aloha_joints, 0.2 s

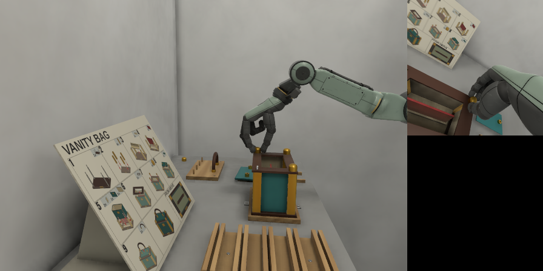R joints -14 8 106 -5 -78 8, 608 130 156, -1 0 -100, 100 8 -1, 12, tips 18 38 148, 31 69 150, 8 70 149, -13 51 68. Torso joints 784. Base. Camera 389 1086 373, 38 -91 -18, -92 -39 -1
[-0.238, 0.139, 1.854, -0.089, -1.360, 0.146, 0.11, 0.018, 0.038, 0.148, 0.031, 0.069, 0.150, 0.008, 0.070, 0.149, -0.013, 0.051, 0.068, 0.784, 0.000, 0.000, 0.000]

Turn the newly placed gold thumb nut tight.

[-0.322, 0.152, 1.836, -0.306, -1.417, 0.475, 0.00, 0.021, 0.054, 0.143, 0.029, 0.060, 0.147, 0.008, 0.064, 0.146, -0.013, 0.051, 0.067, 0.784, 0.000, 0.000, 0.000]
